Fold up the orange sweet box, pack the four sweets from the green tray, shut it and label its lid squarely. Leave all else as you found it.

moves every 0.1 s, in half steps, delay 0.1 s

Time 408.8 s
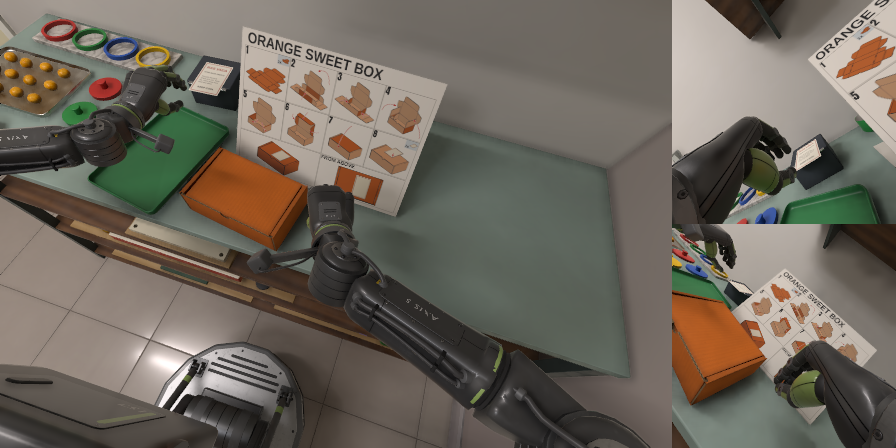C563 R499632324498594534494466594000t514543624i522552626m504551625r488551622l472553609e559582234 L419628395516571568483570431021t515471624i521436626m504435625r487435621l473433609e336600317

hold
hold
L502514513504498499500e513504506
L505528529507498498500
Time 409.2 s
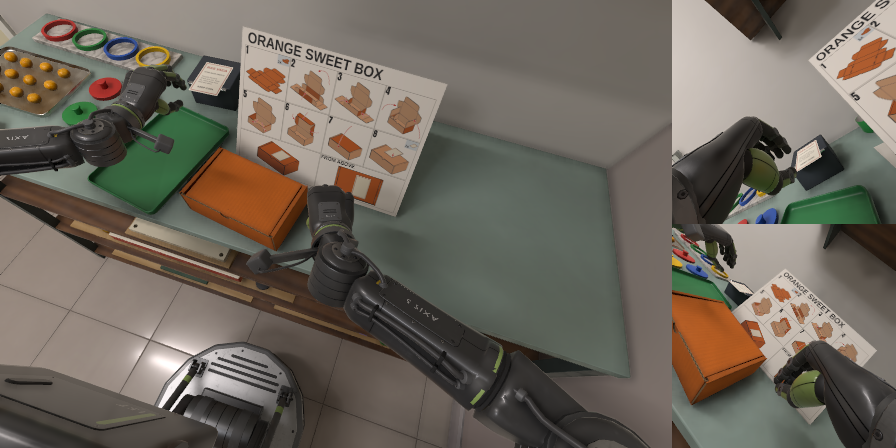C563 R499632323498594534494466594000t514543624i522552626m504551625r488551622l472553609e559582234 L419627395516571568483570431021t515471624i521436626m504435625r487435621l473433609e336600317

L507534536507500498500
L506532534
L502516520504500499500
L499502502
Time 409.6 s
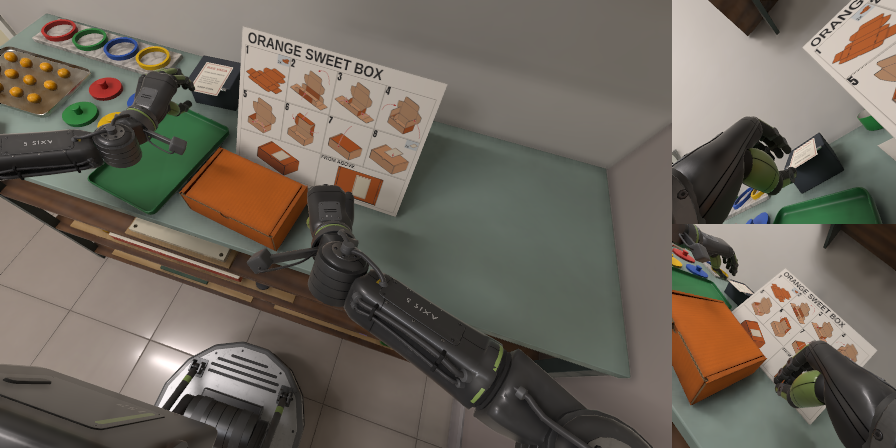C563 R499632324498594534494466594000t514543624i522552626m504551625r488551622l472553609e559582234 L421634403516568571484573434021t515471624i521436626m504435625r487435621l473433609e341604319

hold
hold
L503522511504500499500
L504546525509500497500
